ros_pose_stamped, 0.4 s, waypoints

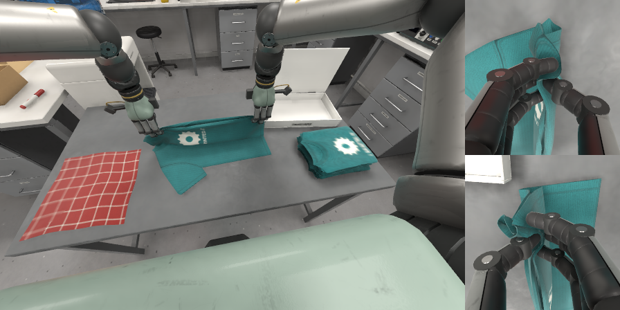R 570 -197 894, 0 -1 -100, -100 0 0, 2, tips 0 -11 144, 23 -8 142, 0 9 147, -23 -2 144. L 569 201 897, 0 0 -100, 100 -1 0, 1, tips 0 9 144, 23 7 141, 0 -10 148, -23 -2 146. Base. Head -10 55. Camera 126 -13 1317, 56 -10 -82, -17 -98 0
right_pose: {position: {x: 0.5702, y: -0.1967, z: 0.8937}, orientation: {x: 0.708, y: -0.706, z: 0.004, w: 0.004}}
right_gripper: {position: 0.0025}
right_thumb: {thumb_x: 0.0000, thumb_y: -0.0112, thumb_z: 0.1440}
right_index: {index_x: 0.0230, index_y: -0.0077, index_z: 0.1425}
right_middle: {middle_x: 0.0000, middle_y: 0.0090, middle_z: 0.1473}
right_ring: {ring_x: -0.0230, ring_y: -0.0020, ring_z: 0.1439}
left_pose: {position: {x: 0.5690, y: 0.2006, z: 0.8966}, orientation: {x: 0.709, y: 0.705, z: 0.000, w: 0.000}}
left_gripper: {position: 0.0008}
left_thumb: {thumb_x: 0.0000, thumb_y: 0.0088, thumb_z: 0.1435}
left_index: {index_x: 0.0230, index_y: 0.0069, index_z: 0.1409}
left_middle: {middle_x: 0.0000, middle_y: -0.0097, middle_z: 0.1484}
left_ring: {ring_x: -0.0230, ring_y: -0.0016, ring_z: 0.1458}
base: {forward: 0.0000, left: 0.0000, turn_left: 0.000}
head: {pan: -0.174, tilt: 0.961}

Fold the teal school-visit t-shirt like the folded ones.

right_pose: {position: {x: 0.6022, y: -0.1976, z: 0.8701}, orientation: {x: 0.709, y: -0.706, z: -0.001, w: 0.000}}
right_gripper: {position: 0.0000}
right_thumb: {thumb_x: 0.0000, thumb_y: 0.0108, thumb_z: 0.1318}
right_index: {index_x: 0.0230, index_y: -0.0117, index_z: 0.1402}
right_middle: {middle_x: 0.0000, middle_y: -0.0075, middle_z: 0.1401}
right_ring: {ring_x: -0.0230, ring_y: -0.0077, ring_z: 0.1409}
left_pose: {position: {x: 0.6002, y: 0.2010, z: 0.8729}, orientation: {x: 0.709, y: 0.705, z: 0.001, w: 0.000}}
left_gripper: {position: 0.0000}
left_thumb: {thumb_x: 0.0000, thumb_y: -0.0122, thumb_z: 0.1313}
left_index: {index_x: 0.0230, index_y: 0.0072, index_z: 0.1406}
left_middle: {middle_x: 0.0000, middle_y: 0.0090, middle_z: 0.1402}
left_ring: {ring_x: -0.0230, ring_y: 0.0089, ring_z: 0.1406}
base: {forward: 0.0000, left: -0.0002, turn_left: 0.000}
